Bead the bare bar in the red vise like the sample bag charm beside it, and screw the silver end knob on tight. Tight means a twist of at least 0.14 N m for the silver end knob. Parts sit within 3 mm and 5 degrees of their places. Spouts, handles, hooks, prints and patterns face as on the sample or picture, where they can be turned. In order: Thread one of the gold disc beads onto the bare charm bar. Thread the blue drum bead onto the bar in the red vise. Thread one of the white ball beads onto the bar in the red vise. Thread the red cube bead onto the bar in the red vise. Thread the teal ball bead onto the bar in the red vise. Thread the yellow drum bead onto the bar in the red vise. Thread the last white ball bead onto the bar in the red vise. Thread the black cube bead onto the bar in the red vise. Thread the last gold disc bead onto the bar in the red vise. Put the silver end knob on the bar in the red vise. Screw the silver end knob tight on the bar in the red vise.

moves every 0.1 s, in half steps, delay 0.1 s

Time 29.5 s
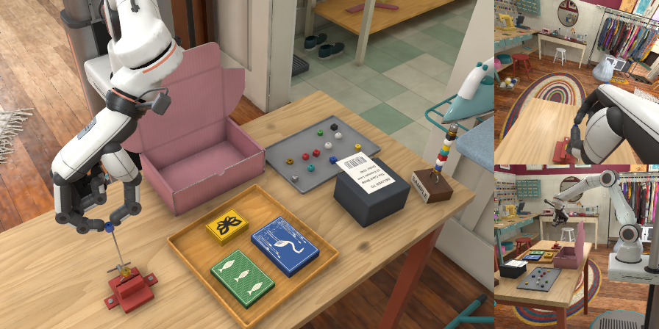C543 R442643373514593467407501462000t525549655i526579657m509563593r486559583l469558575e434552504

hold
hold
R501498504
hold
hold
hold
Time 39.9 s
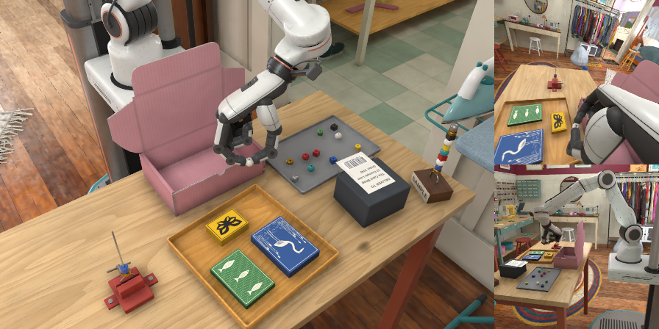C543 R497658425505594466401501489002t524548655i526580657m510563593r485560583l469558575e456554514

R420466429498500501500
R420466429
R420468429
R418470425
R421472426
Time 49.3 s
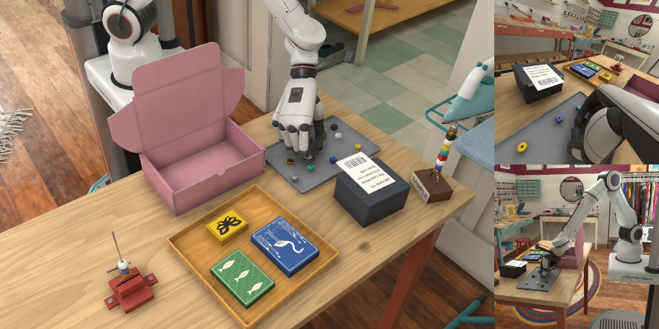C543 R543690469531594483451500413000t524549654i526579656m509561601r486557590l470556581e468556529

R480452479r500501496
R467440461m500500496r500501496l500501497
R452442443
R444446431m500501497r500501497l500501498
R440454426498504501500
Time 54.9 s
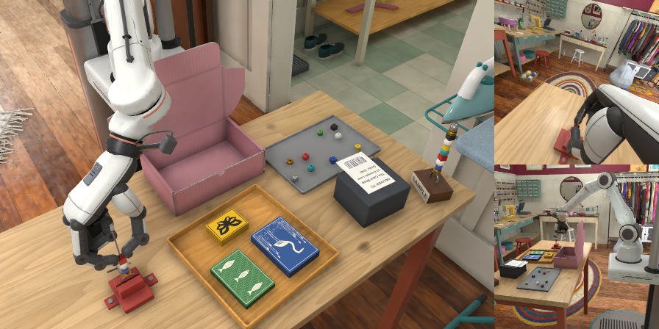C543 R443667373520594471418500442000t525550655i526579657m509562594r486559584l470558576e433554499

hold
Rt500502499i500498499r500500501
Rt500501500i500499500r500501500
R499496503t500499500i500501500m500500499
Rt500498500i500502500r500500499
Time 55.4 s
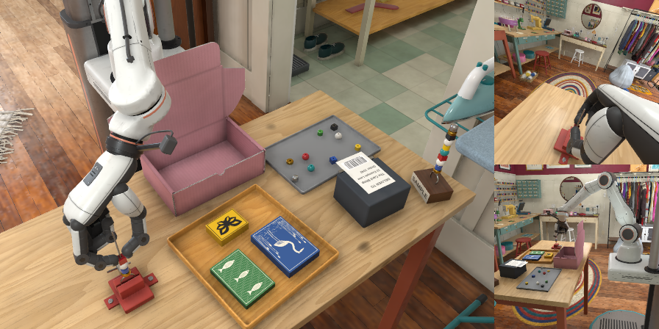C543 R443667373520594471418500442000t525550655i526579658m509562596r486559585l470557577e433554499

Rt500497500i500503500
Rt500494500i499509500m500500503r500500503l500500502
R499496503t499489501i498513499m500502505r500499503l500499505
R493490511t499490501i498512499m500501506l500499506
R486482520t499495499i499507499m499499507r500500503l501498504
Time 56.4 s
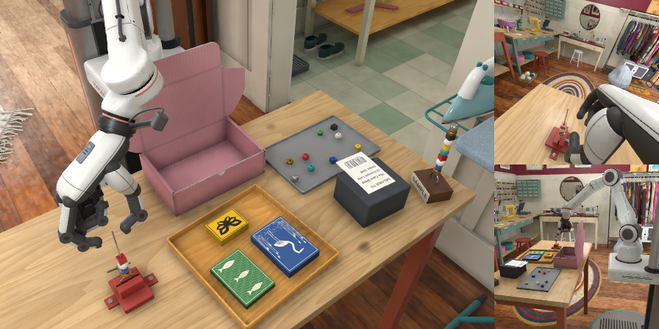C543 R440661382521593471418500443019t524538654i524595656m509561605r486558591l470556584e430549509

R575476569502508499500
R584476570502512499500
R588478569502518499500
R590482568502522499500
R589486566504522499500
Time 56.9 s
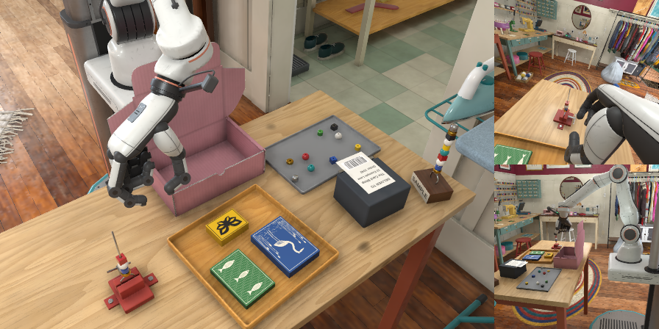C543 R460654400517593468413499451018t524539655i524595656m509562605r486557593l470556585e434546520

R589492566504524499500
R592498568502524499500
R591506566502524499500
R592512568504524499500
R589518566504524499500
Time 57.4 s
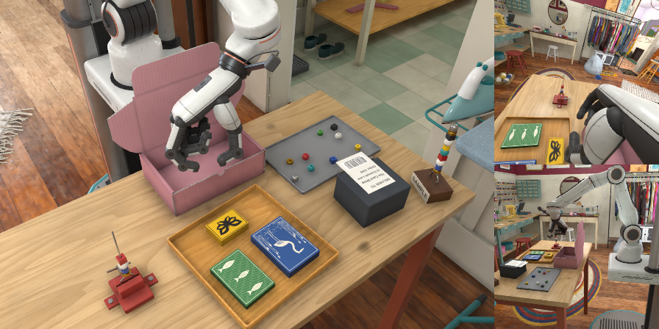C543 R483652418509593465404499473018t524539655i524595656m509562605r486557593l470556585e444548520

R587522567501524497500
R586530565501524497500
R584536564502524499500
R584542564504522499500
R581544561501518497500
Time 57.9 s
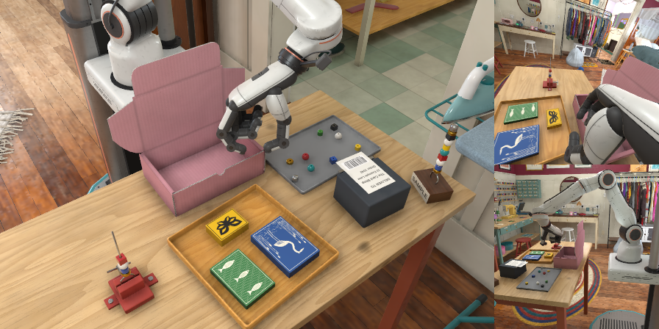C543 R506659436500593464400499496018t524539655i524595656m509562605r486557593l470556585e462556516

R577548558501512497500
R576552560501508497500
R575556556
R571560551
R561564540
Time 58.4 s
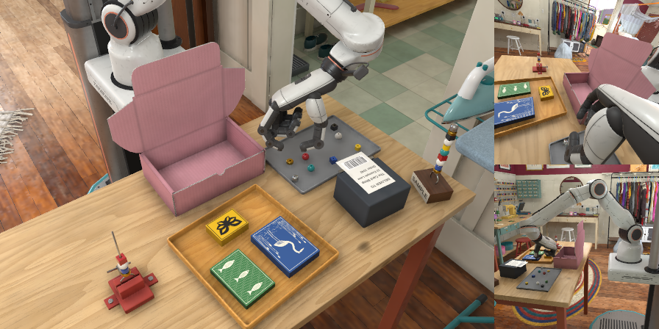C543 R527672451496593464400499508018t524539655i524595656m509562605r486557593l470556585e479569515

R550562527
R530550513
R513536502
R503518497
hold
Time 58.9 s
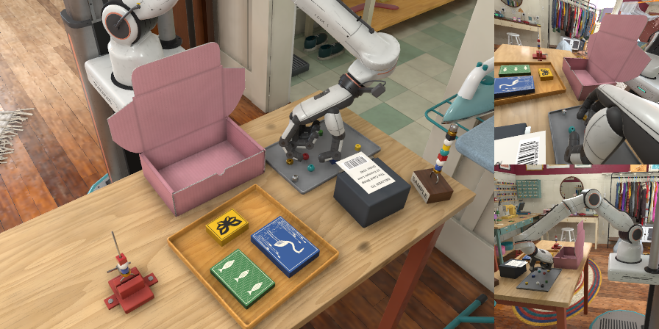C543 R538687457496593464400499508018t524539655i524595656m509562605r486557593l470556585e490580516

hold
hold
hold
hold
R496498499
hold
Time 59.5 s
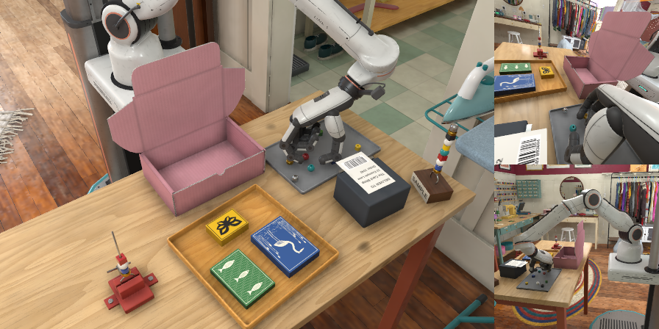C543 R539688457497593464400500507018t524539655i524595656m509562605r486557593l470556585e490580515

hold
hold
R497506499502502499500t501505500i501495500
R498516494
R497518492t500504500i500495500
R496512495t500502500i500495500
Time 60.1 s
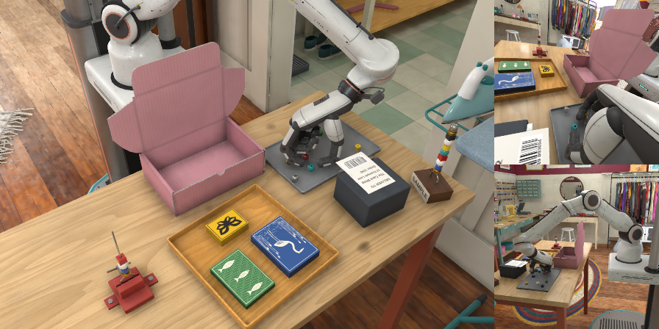C543 R538690456497594465400500508012t525543655i525591657m509562605r486557593l470556585e490581515

R497506497i501495500
Rt500502500i501495500
R498498501t500503500i501495500
Rt500504500i500495500
Rt500504500i500495500
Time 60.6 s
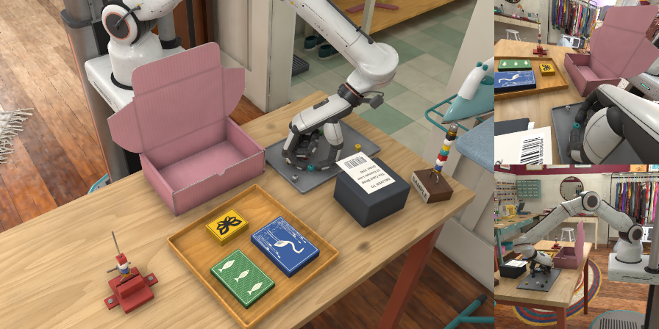C543 R538692456497594465400500508006t524546655i526584657m509562605r486557593l470556585e491582514

Rt500504500i500495500
Rt500500499i500499499
Rt500502498i500498498m500500498r500500498l500500498
Ri500497498m500499495r500500496l501500496
R497496499t501504499i501496499r500500496
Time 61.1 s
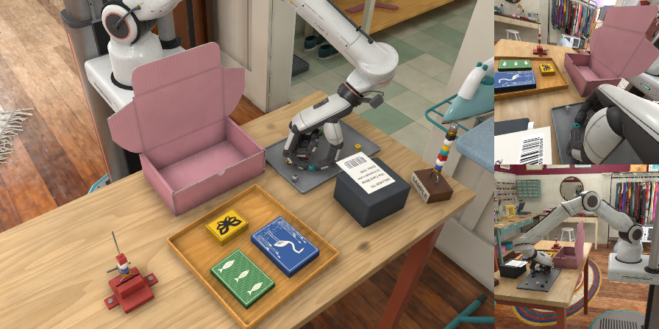C543 R538692456497594465400500508002t524548654i526581656m509562604r486557592l470556584e491582514

R496486499m500500495r500500496l501501496
R492472494m500500495r500500496l500501496
R477454483t500504499i500496498r500500496
R460442470m500500496r499501496l500501497
R444438456
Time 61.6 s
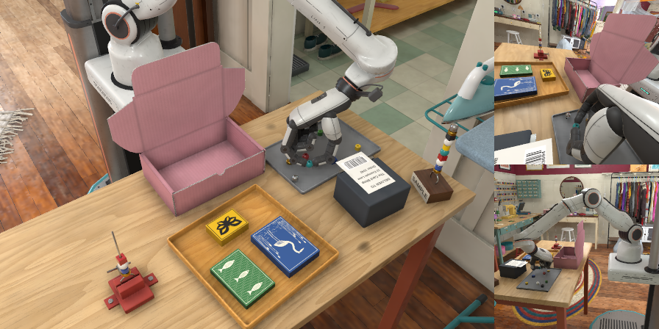C543 R535685453498594465400500508001t524548655i526580657m509561596r486557586l470557578e488578514

R434442445m500501497r499502498l500501498
R428450440
R426454439499500503500
R426458439499498503500
R425462437498496501500
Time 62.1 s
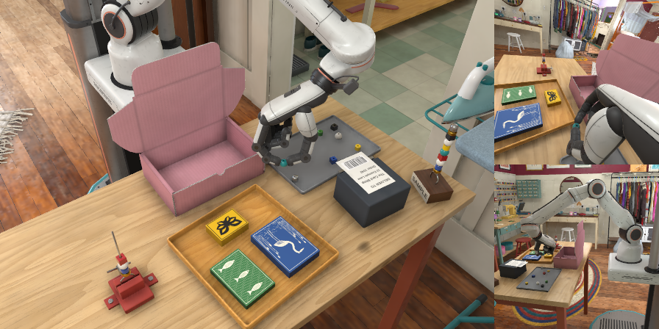C543 R517671438498594466400500507002t524548655i526580657m509562593r486559583l469558576e475567511

R422462436
R423464438499498503500
R422464436499496503500
R421464437499496503500
R425462437498496501500
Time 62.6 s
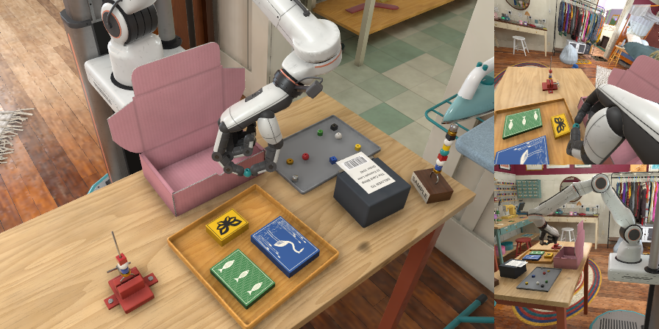C543 R497661420500594466400501503002t524548655i526580657m509562593r486559583l469558576e462559508

R424462435
R422464436499498503500
R422464436499496503500
R423466438498496501500
R422466436
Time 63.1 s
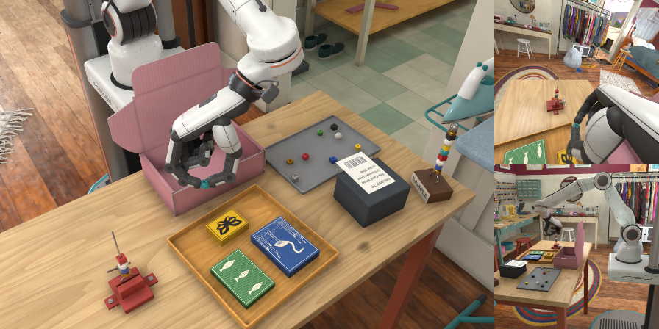C543 R477652402501594466400500499002t524548655i526580657m509562593r486559583l469558576e452556506

R422470436498498501500
R422472436
R422476436
R423482438
R429490442
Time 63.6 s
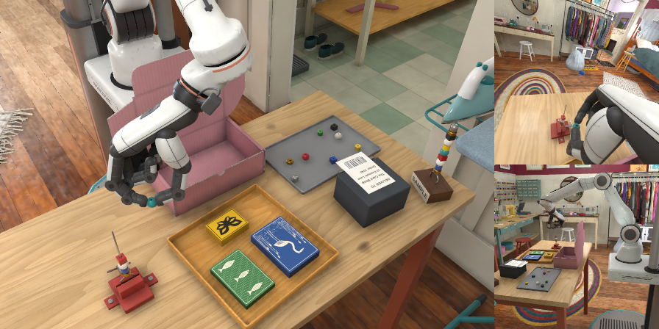C543 R456644384501594466400501497002t524548655i526580657m509562593r486559583l469558576e444556501

R433496447
R453502462
R472504476
R488504491
hold
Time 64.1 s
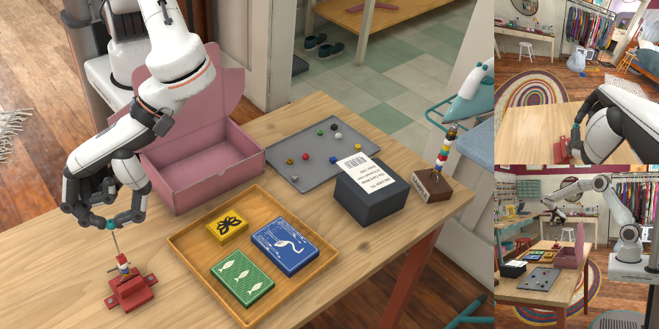C543 R443644373501594466400501497002t524548655i526580657m509562593r486559583l469558576e440558494

R501498502498498501500
hold
hold
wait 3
R501498504
hold
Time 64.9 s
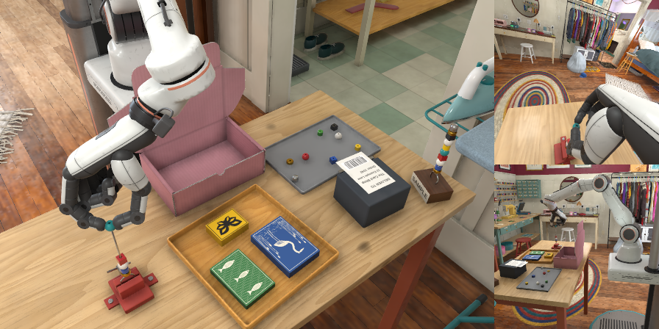C543 R443645373501594465400500497002t524548655i526580657m509562593r486559583l469558576e440558494

hold
hold
R499506503
R499512503
R499514503
R498510501
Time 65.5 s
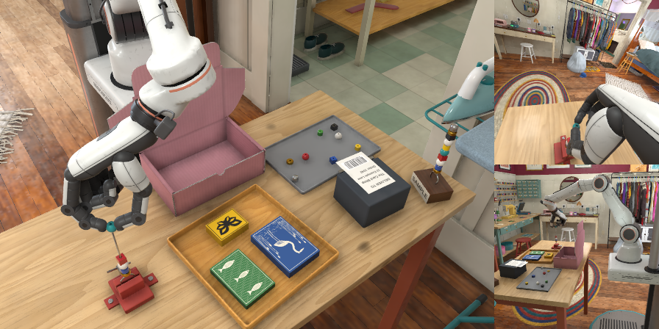C543 R443646373501594465400500497002t524548655i526580657m509562593r486559583l469558576e440559494

R499514503
R499520503
R499532503
R499548503
R501556502
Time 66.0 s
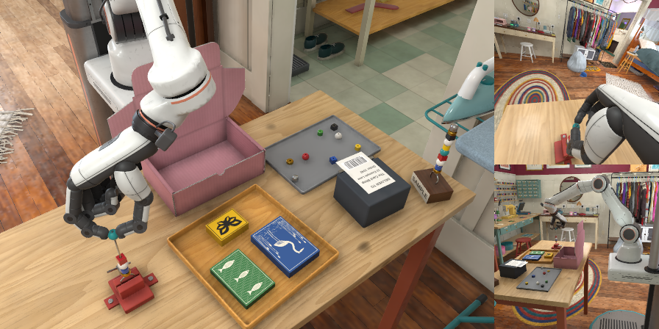C543 R443652373501594465400500497002t524548655i526580657m509562593r486559583l469558576e441560493

R501552502
R499536503
R499524503
hold
R499500503
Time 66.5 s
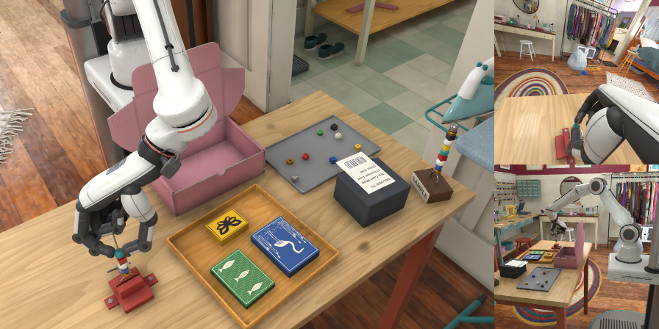C543 R443664373501594465400500497002t524548655i526580657m509562593r486559583l469558576e442562489

hold
hold
R501496502t501503499i501497499m500501500r500501499
Rt500501500i500499500m500501500
Rt500499500i500501500m500499500r500499500
R499496503t500498500m500499500r500499500
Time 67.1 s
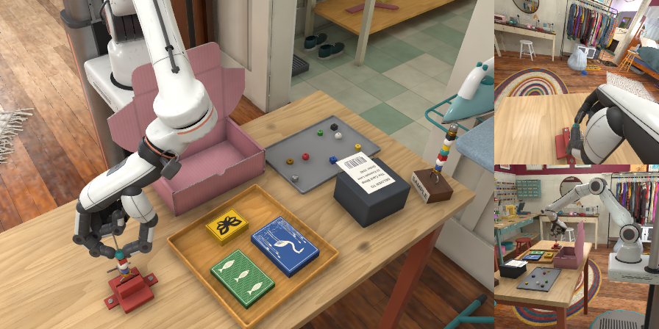C543 R443664373501594465400500497002t525548655i526581657m509563593r486559583l469558576e442563489

R498490513t500498500i500502500
R499482526t500497500i500503500
R501476538t500494500i499508500m500500504r500499503l500499502
R505476549t500493500i499509499m500500508l501498506
R526486557t500496500m499500509
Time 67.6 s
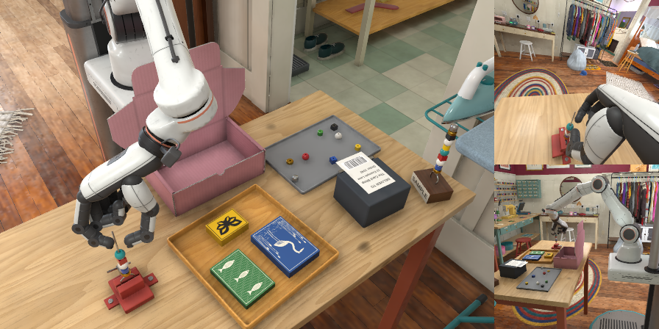C543 R443661378501594465400500497007t524545655i526585657m509562594r486558584l469558576e441559494

R552498562t500499500m499500507r500500503l501499506
R570506567m499500505r500500503l500500503
R580508570502496499500l500500503
R581510567502490499500r500500503
R583510566502488499500r500500503l501500501
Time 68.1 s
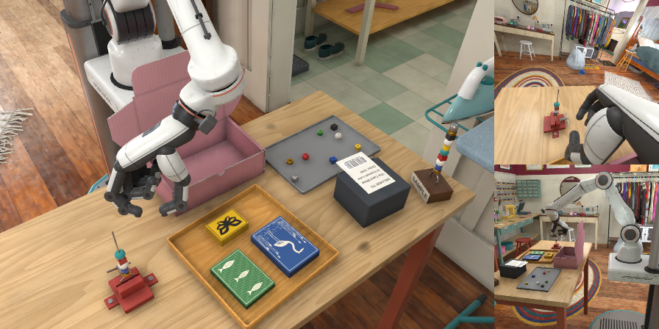C543 R457660395502593464400500496015t524541655i525592656m508561605r486557589l469556583e444554503

R585512568502484499500r500500503
R586514565500480500500r500500503
R586514565499478498500
R584512564501478497500
R585512566502478499500
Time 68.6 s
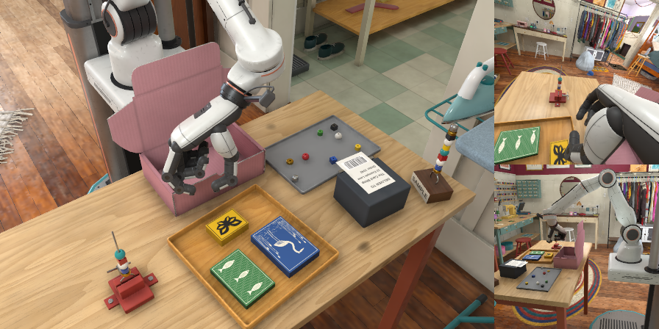C543 R480664412506593464402499480015t524541655i525592656m508561605r486557593l470556584e449552512

R584512564502478499500
R584514564501478497500
R583512562501478497500
R586512563501478497500
R586512563501478497500
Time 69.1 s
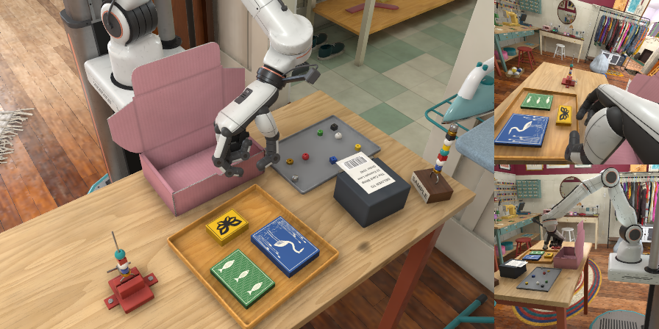C543 R503668430513593466408499462015t524541655i525592656m508561605r486557594l470556584e455552519

R584514564501478497500
R584514564502476499500
R583512562502478499500
R583512562501480497500
R586514563501484497500
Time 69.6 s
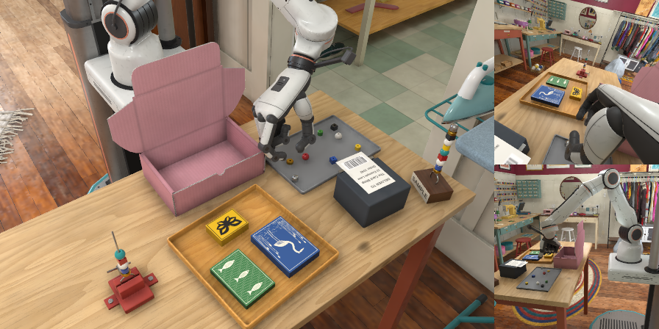C543 R527672447519593469417499444015t524541655i525592656m508561605r486557594l470556584e463554524

R586514563501488497500
R585516561501492497500
R584518559501494497500
R584522558
R581528554
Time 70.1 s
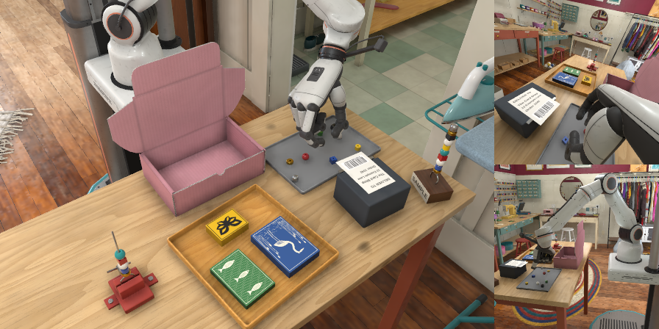C543 R551676465522593471423499436015t524541655i525592656m508561605r486557594l470556584e476562529

R575536546
R562538531
R541534515
R522528503
R506514498
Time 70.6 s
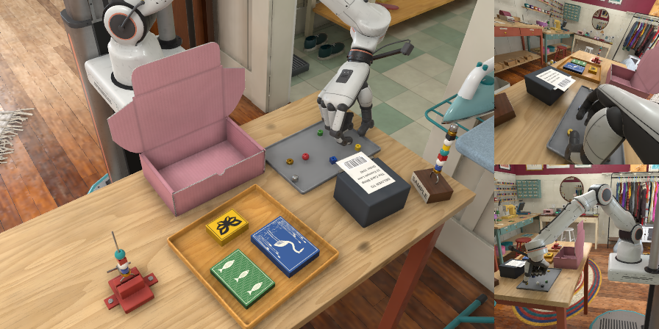C543 R569686476522593471423499436015t524541655i525592656m508561605r486557594l470556584e490575532

hold
hold
hold
hold
hold
hold
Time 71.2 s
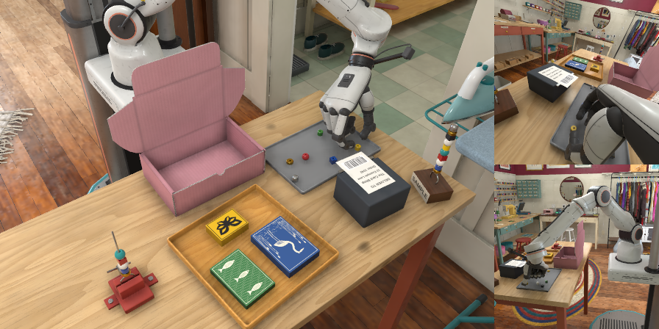C543 R570688475523593472423500436015t524541655i525592656m508561605r486557594l470556584e491576532

R497496499
hold
R496498499
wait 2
R499504498t500505500i500495500
R501510496
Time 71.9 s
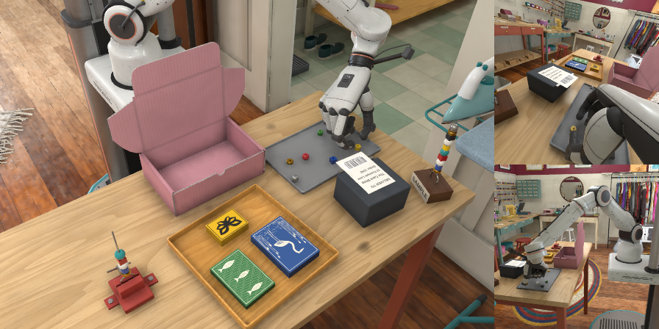C543 R570688475523593472423500436015t524541655i525592656m508561605r486557594l470556584e491575531

R501512496i500495500
R499508498t500502500i501495500
Rt500502500i501495500
R498500501t500502500i501495500
Rt500503500i500495500
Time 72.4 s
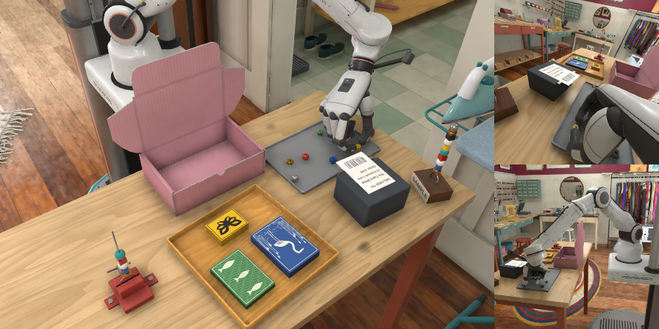C543 R570690474523593472423500436006t524546655i526586657m508561605r486557594l470556584e492577531

Rt500504500i500495500
Rt500504500i500495500
Rt500504500i501494500
Rt500504500i501494500
Rt500501498i500498498m500501500r500500499
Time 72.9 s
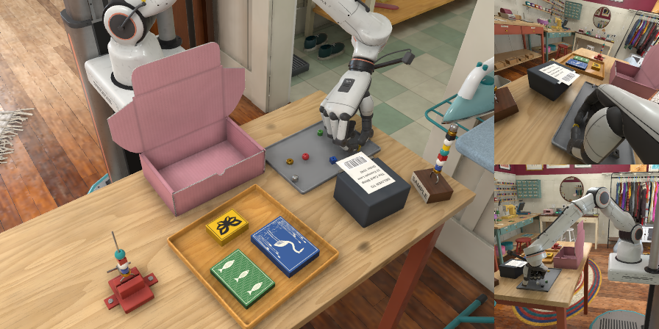C543 R570690474523593472423500436000t524550655i526580658m508561605r486557594l470556584e492577531

Rt501503497i500497497m500500496r500500496l500500496
R497496499m501500495l501500496
R495484498t501506498i501495498r500500496
R489468493m500500495r500500496l501501496
R469452479
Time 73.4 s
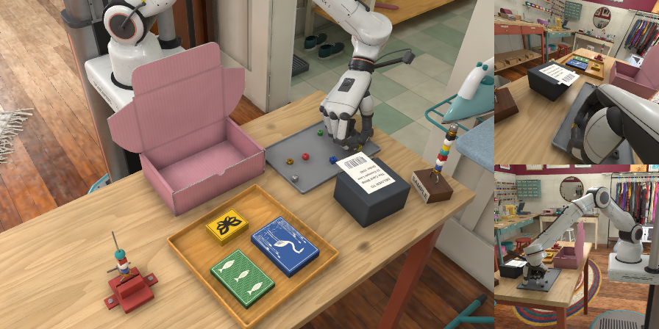C543 R570689474523593472423500436000t524550655i526579657m509561600r486557590l470556581e491577531

R451440462t500505498m500500496r500501496l500501497
R433442449m500501496r500501497l500501497
R423448442
R419456437t501505498m500501497r499502498l500501498
R415460434501504502500
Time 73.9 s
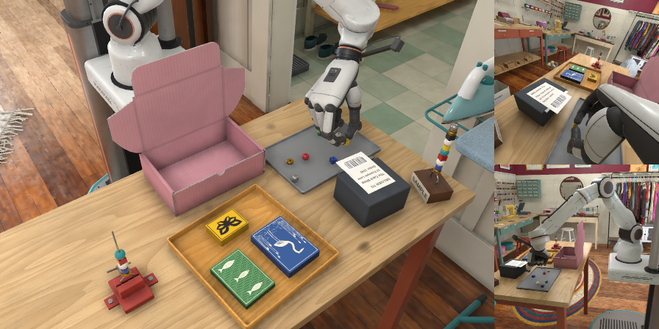C543 R557676463524593472424501436000t524551655i526579657m509562594r486558584l470558576e478564528

R414464435501506502500
R414468435498508501500
R411468434498510501500
R411468434499512503500
R413468433499512503500
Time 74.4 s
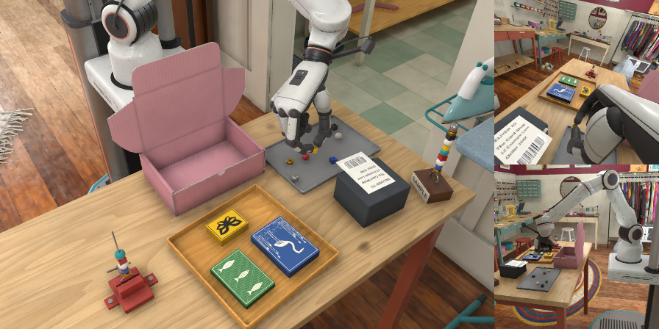C543 R534667445523593472421501439000t524551655i526579657m509563593r486559583l469558575e463555524

R413470433498512501500
R414470435498510501500
R414470435498510501500
R413470433499512503500
R415470434499512503500
